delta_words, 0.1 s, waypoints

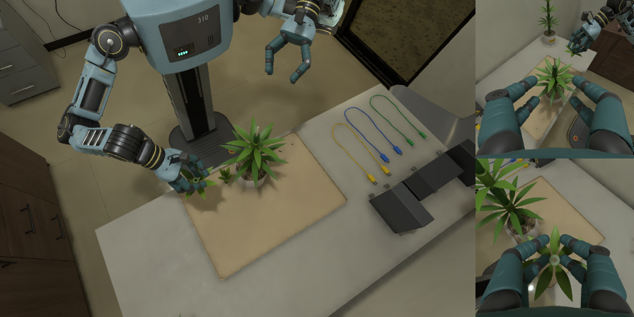R -99 649 233, 65 75 -10, -15 0 -99, 14, tips 19 -15 131, 19 15 131, -19 16 131, -19 -17 131. L 119 487 465, -35 59 -73, -90 0 44, 50, tips 19 33 131, 19 -33 131, -19 -33 131, -19 32 131. Base. Camera 908, 1 91 42, 100 -1 0

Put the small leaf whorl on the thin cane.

R right 24 up 81 away 14 tipaway 0 open 1t500500500i500500500m500498499r500503499 L right 4 up 5 away 4 tipnear 1 cw 1 tipleft 1 open 1i500500501m500500500r500500500 B500500500
